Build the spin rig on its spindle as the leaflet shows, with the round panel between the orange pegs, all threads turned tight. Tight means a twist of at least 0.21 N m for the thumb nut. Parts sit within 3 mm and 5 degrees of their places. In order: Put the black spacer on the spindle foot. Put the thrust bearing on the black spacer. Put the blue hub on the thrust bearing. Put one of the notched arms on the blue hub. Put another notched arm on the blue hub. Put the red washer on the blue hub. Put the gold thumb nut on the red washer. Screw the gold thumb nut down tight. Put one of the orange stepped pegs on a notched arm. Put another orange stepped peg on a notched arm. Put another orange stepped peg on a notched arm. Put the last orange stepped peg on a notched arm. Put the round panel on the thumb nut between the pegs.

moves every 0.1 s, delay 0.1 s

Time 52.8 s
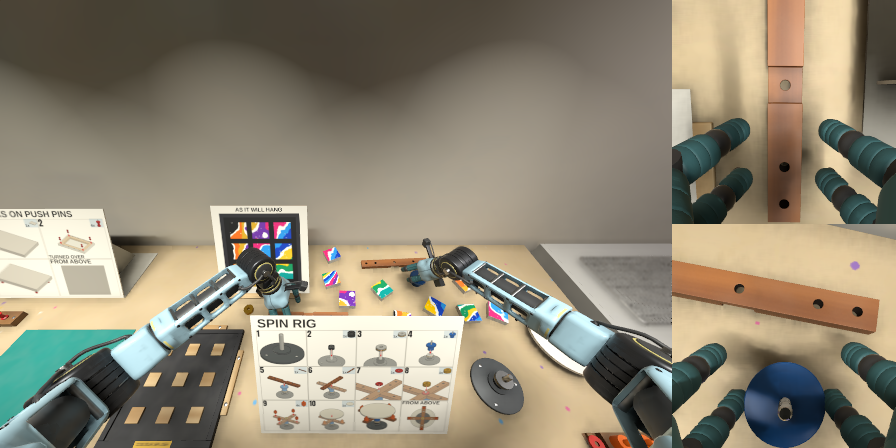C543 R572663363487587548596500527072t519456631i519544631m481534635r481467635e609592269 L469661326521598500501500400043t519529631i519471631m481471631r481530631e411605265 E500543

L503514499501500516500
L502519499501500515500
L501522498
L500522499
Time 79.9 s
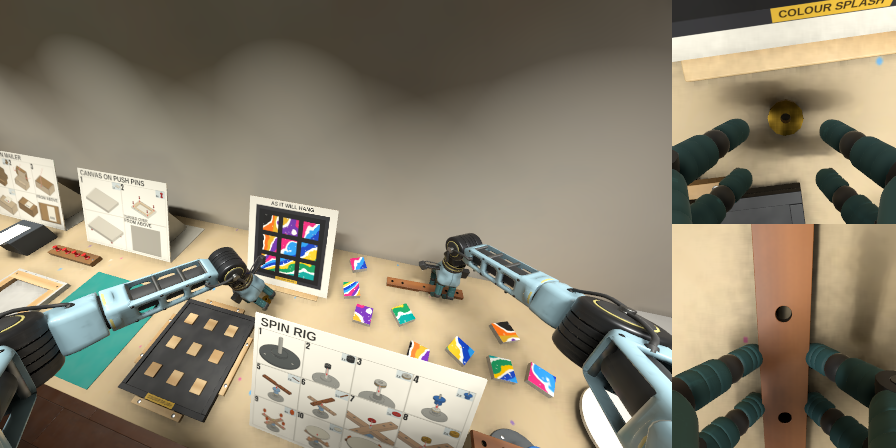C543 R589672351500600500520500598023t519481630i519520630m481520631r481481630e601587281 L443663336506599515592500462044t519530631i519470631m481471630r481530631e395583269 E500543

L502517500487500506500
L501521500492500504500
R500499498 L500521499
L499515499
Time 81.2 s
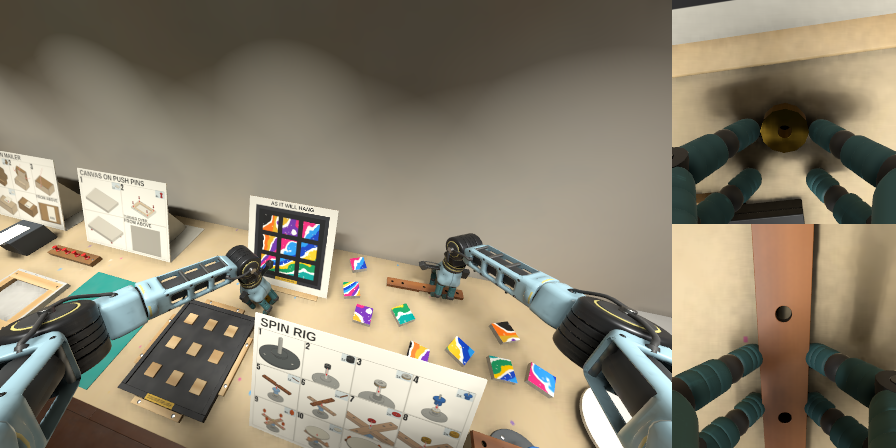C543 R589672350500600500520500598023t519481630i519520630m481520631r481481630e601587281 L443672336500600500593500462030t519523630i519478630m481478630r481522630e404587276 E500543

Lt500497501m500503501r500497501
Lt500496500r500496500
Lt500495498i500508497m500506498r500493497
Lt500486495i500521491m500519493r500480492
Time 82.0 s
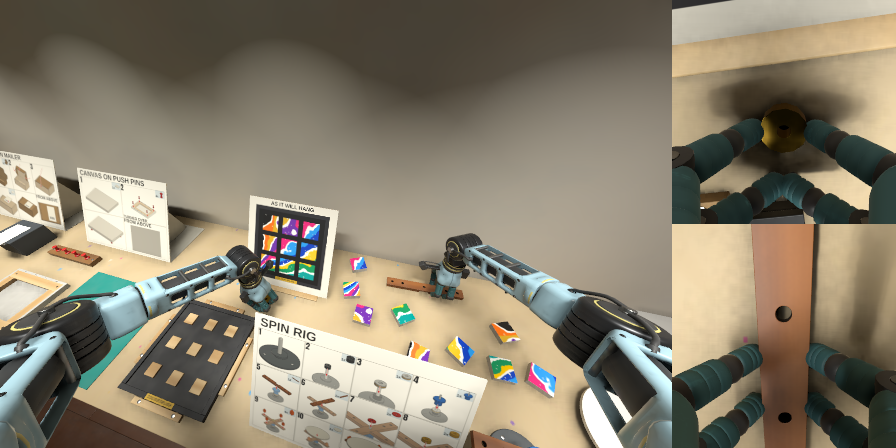C543 R589672350500600500520500598023t519481630i519520630m481520631r481481630e601587280 L443672336500600500593500462024t518520630i519480631m481494626r481505625e404587276 E500543

Lt500488497i500520493m500503499r500497500
Lt500489497i500518494m500502500r500498500
R500498499 L500498499t500491497i500515495m500499500r500501500
R500493499 L500493499t500493498i500512496m500497501r500503501
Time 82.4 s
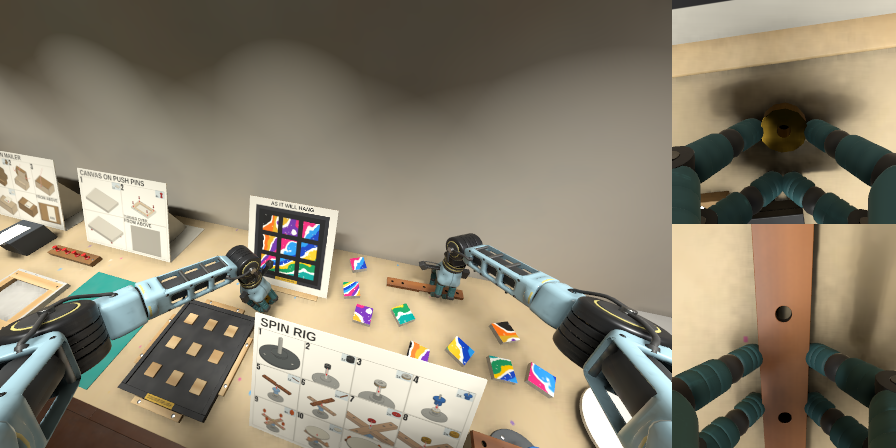C543 R589672350500600500520500598023t519481630i519520630m481520631r481481630e601587281 L443672336500600500592500462024t518520631i519480631m481493627r481506627e404587276 E500543

R499485499 L500485499t500494499i500510497m500495502r500505502
R498471498500505500500 L500469499i500509497m500495502r500505502
R496459497500510500500 L499455500500499500500
R491448496500516500500 L500442502500498500500t500494499
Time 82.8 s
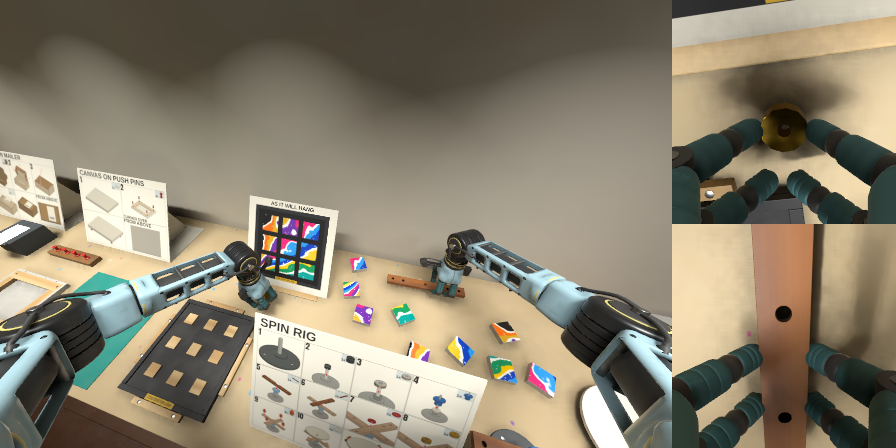C543 R588666350500600500523500597023t519481630i519520630m481520631r481481630e603585280 L443666335500600501593500462025t518521631i519479631m481488629r481511628e402585276 E500543

R484443495500519500500 L500436504t500495499i500508498m500498501r500502501
R474444492500521500500 L501433509500498500500r500502501
R464448490500522500500 L502433514499498500500t500496499i500507499m500498501r500503501
R455458486499523501500 L503435522i500506499m500497501
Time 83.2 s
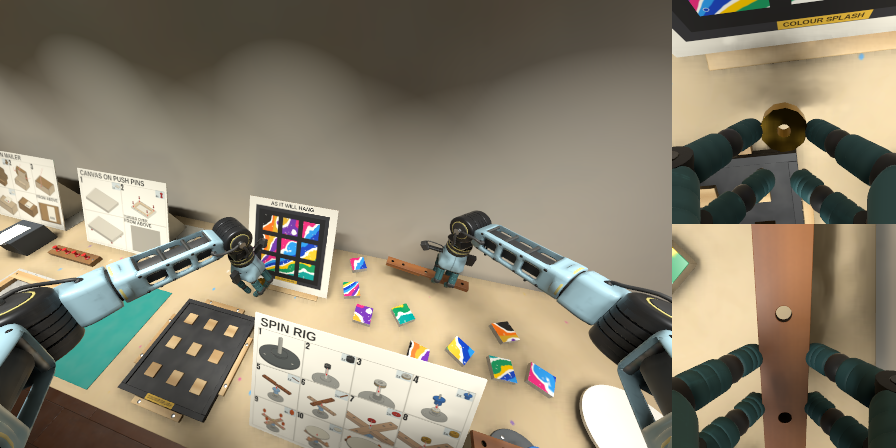C543 R581647349501600501545499589023t519481630i519520630m481520631r481481630e610579278 L443643338500600501593500464026t518521632i519479631m481486630r481513629e398577277 E500543

R447467485499523501500 L504439529499498500500t500497499i500505499r500503501
R442480484499523501500 L506448540m500497500
R440489483499522500500 L507459547500498500500r500502500
R446499485500519500500 L508476548i500506498m500499500r500501500
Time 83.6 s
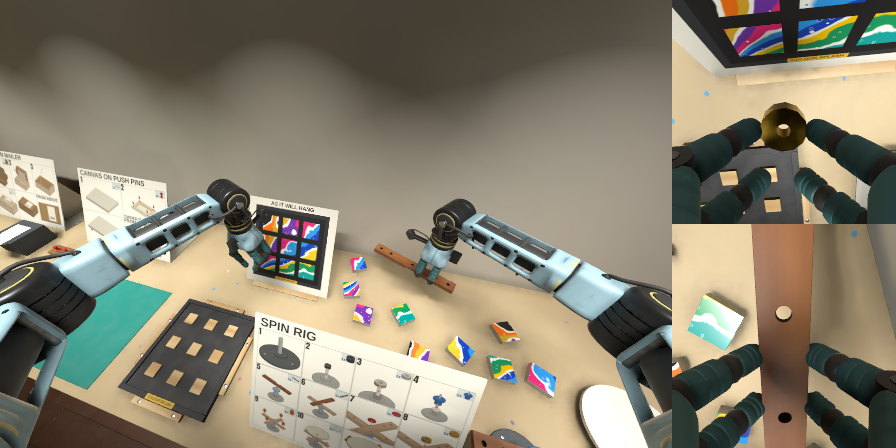C543 R566639344501600500564499577023t519481630i519520630m481520631r481481630e609578279 L444627348500600500594500466026t518521632i519479632m481483630r481515630e402572282 E500543

R456504487500515501500 L507490542t500495498i500509497m500502499r500498499
R472505491500510501500 L505498527501499501500t500493498i500511496m500505498r500495498
Lt500492498i500513496m500507498r500493498
L501500504t500491497i500515495m500508497r500492497
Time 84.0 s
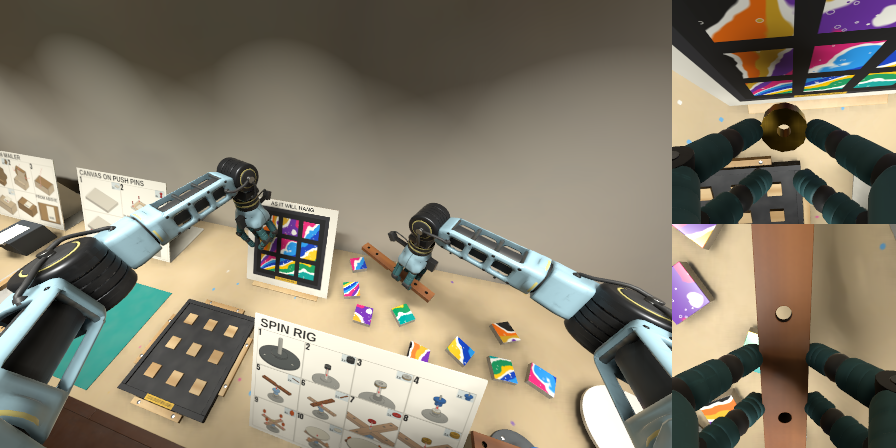C543 R553640340501600500575500566023t519481630i519520630m481520631r481481630e604581282 L446624361500600499594499467025t518521631i519479631m481485629r481513629e414569290 E500543

hold
Rt500521491i500465480m500464479 Li500513496m500502500r500498500
Lt500493498i500512496m500498501r500502501
Lt500494499i500510497m500496502r500504502 B499498499
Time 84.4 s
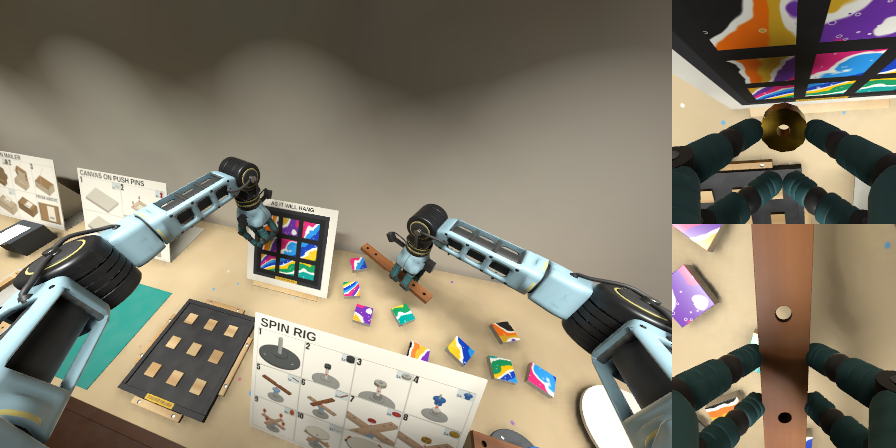C543 R553640340500600500576500565023t519480630i519520630m481520630r481481630e603581282 L446624362500600500595500467025t518520631i519479631m481491628r481508628e415569291 E500543

R500499499 Lt500495499i500509498m500496502r500504502 B495493497
Lt500495499i500508498m500496501r500504501 B489486494
Lt500496499i500507498m500496501r500504501 B484479491
Li500506498m500496501r500504501 B478472488
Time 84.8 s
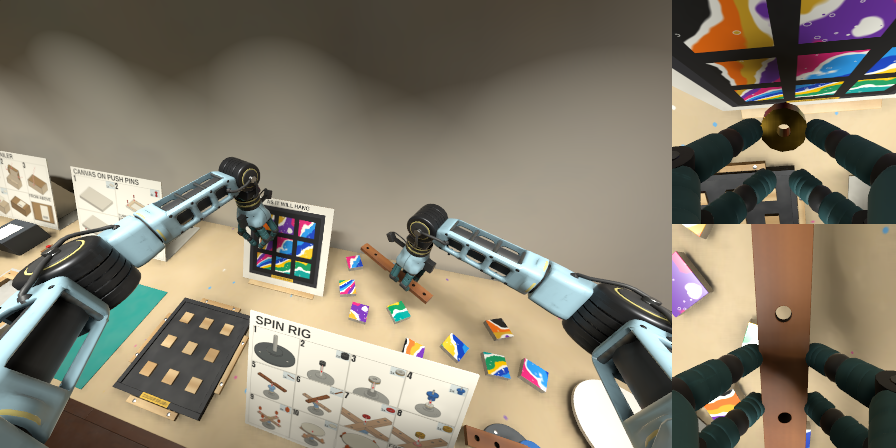C543 R553640339501600500576500565023t519480630i519520630m481520630r481481630e604581282 L447624361500600500595500467026t518521631i519479631m481487629r481512629e415569291 E500543

B473465485
Lt500495499i500509498m500501500r500499500 B469460482
Lt500494498i500511497m500503499r500497499 B465455480
Lm500504498 B462451479
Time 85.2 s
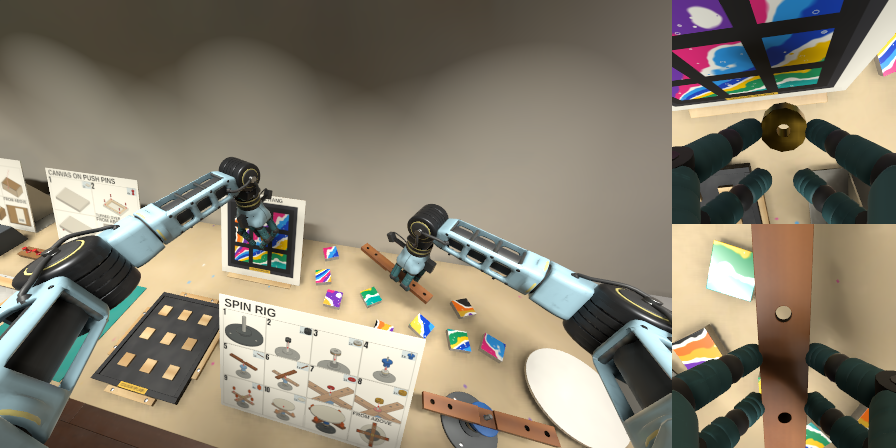C543 R553640340500600500576500565023t519480630i519520630m481520630r481481630e604581282 L446624361500600500595500467025t518521631i519479631m481485630r481513630e415569291 E500543

Li500510497m500502499 B460448478
B458446476
B456445476
B456445476
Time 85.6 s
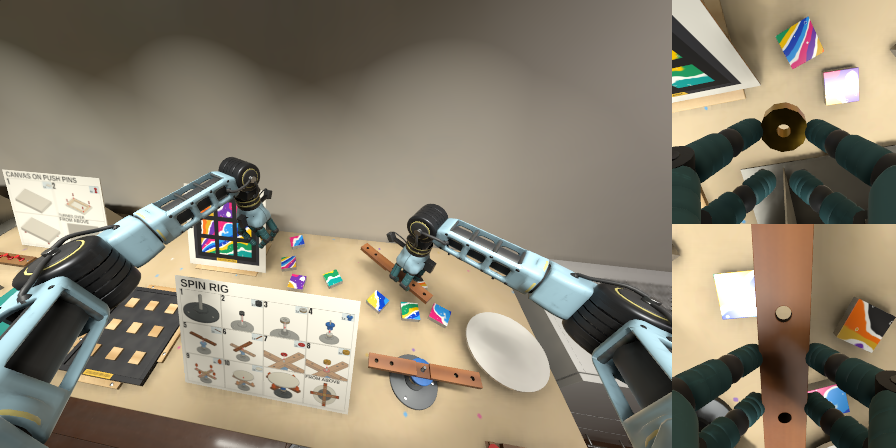C543 R553640340500600500576500565023t519480630i519520630m481520630r481481630e603581282 L446624361500600500595500467025t518520631i519479631m481487629r481512629e415569291 E500543

B458446476
B459448477
B461451478
B465455480
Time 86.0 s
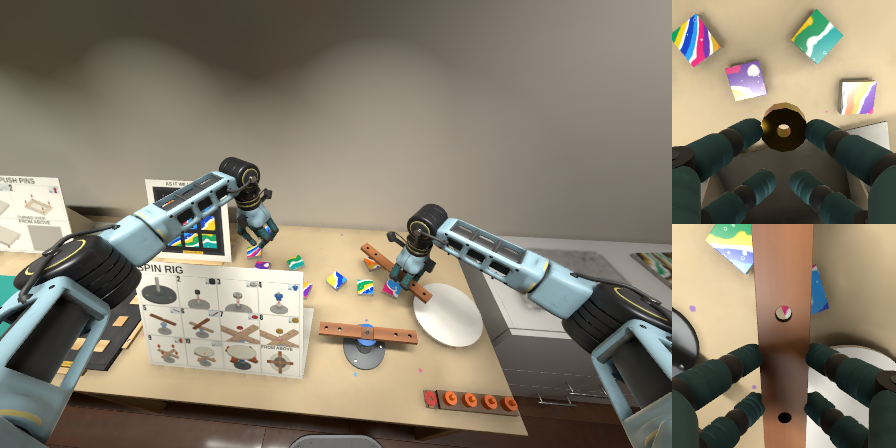C543 R552641340500600500576500565023t519480630i519520630m481520630r481481630e603581283 L446624362499600500595501467025t518520631i519479631m481487629r481512629e414569291 E500543

B469459482
B473464485
B477471487
B483478490
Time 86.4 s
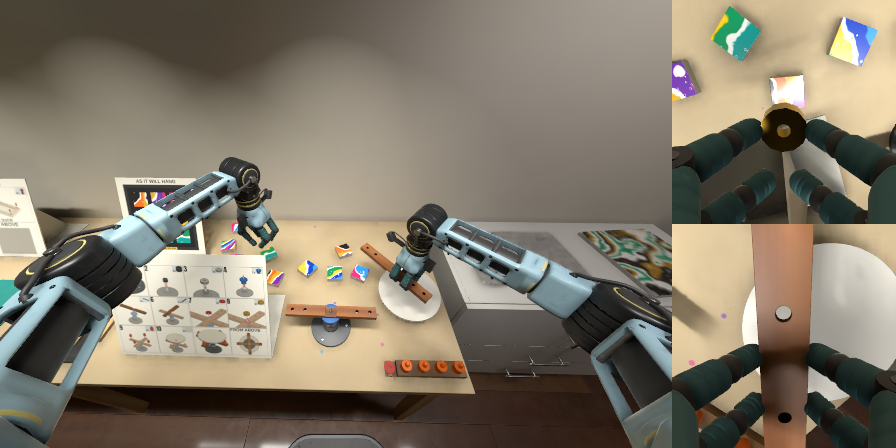C543 R552641341500600500576500565023t519480630i519520630m481520630r481481630e600581285 L446624362499600500595501467025t518520631i519479631m481487629r481512629e412569293 E500543

B488485493
B494492497
hold
hold
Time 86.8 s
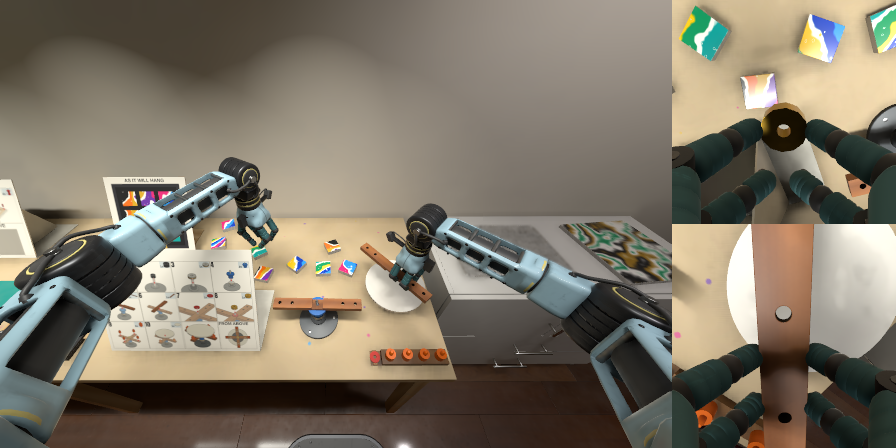C543 R552640341500600500576500565023t519480630i519520630m481520630r481481630e602581283 L446624362499600500595501467025t518520631i519479631m481487629r481512629e414569292 E500543

hold
hold
hold
hold
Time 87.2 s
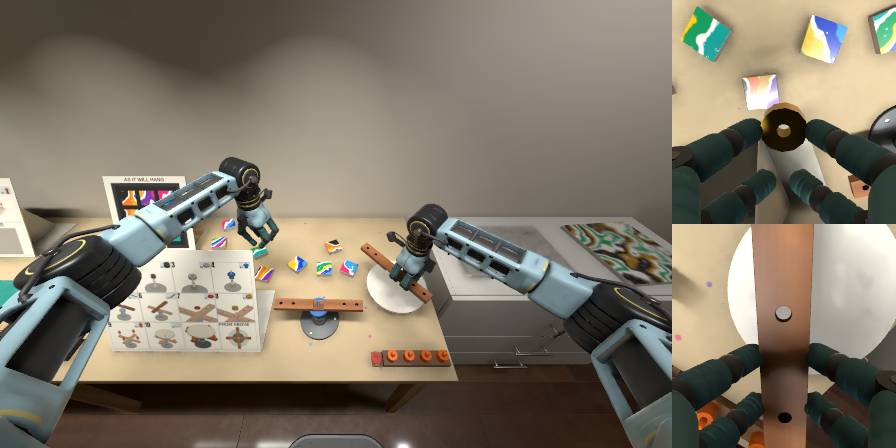C543 R553640340500600500576500565023t519480630i519520630m481520630r481481630e603581282 L446624362500600500595500467025t518520631i519479631m481487629r481512629e415569291 E500543

hold
hold
R488499495500504500500
R475498489500508500500
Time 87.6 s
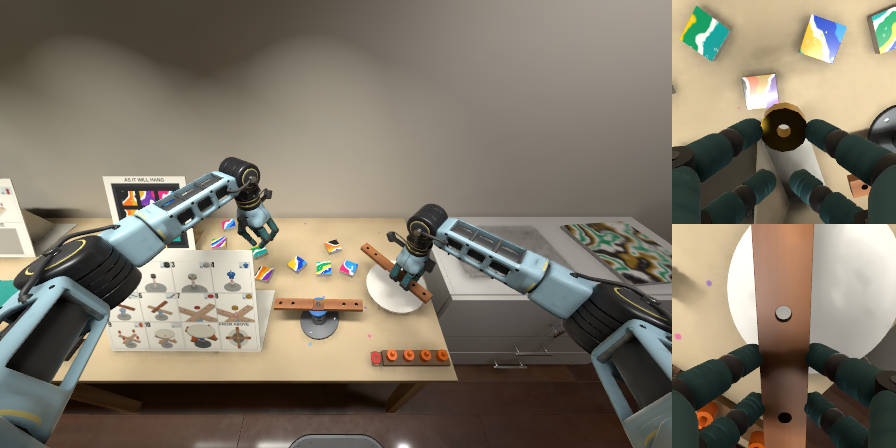C543 R553640340500600500576500565023t519480630i519520630m481520630r481481630e603581282 L446624362500600500595500467025t518520631i519479631m481487629r481512629e415569291 E500543

R459497482500513500500
R447496478500516500500
R440495476500519500500
R437494475500520500500
